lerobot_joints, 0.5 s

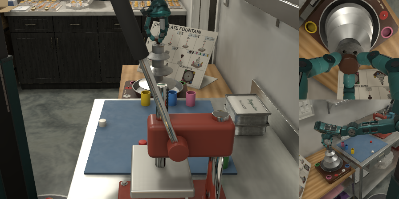R joints -62 73 28 -40 -112 -80, 405 478 1086, 0 0 -100, -65 76 0, 27, tips 0 -22 153, 19 11 152, -18 11 152. Torso joints 739. Base. Camera 916 -832 1458, -35 83 -43, 92 39 0
{"j1.pos": -62.4, "j2.pos": 72.5, "j3.pos": 27.9, "j4.pos": -40.2, "j5.pos": -112.1, "j6.pos": -79.7, "grip.pos": 18, "thumb_x.pos": 0.0, "thumb_y.pos": -22.2, "thumb_z.pos": 152.9, "index_x.pos": 19.2, "index_y.pos": 11.1, "index_z.pos": 151.9, "middle_x.pos": -18.4, "middle_y.pos": 10.6, "middle_z.pos": 152.4, "t1.pos": 739.0, "forward.pos": 0.0, "left.pos": 0.0, "turn_left.pos": 0.0}

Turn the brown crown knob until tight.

{"j1.pos": -62.9, "j2.pos": 62.2, "j3.pos": 51.1, "j4.pos": -42.2, "j5.pos": -106.9, "j6.pos": -106.6, "grip.pos": 23, "thumb_x.pos": 0.0, "thumb_y.pos": -26.4, "thumb_z.pos": 152.0, "index_x.pos": 21.6, "index_y.pos": 11.9, "index_z.pos": 150.9, "middle_x.pos": -21.7, "middle_y.pos": 12.4, "middle_z.pos": 151.5, "t1.pos": 739.0, "forward.pos": 0.0, "left.pos": 0.0, "turn_left.pos": 0.0}
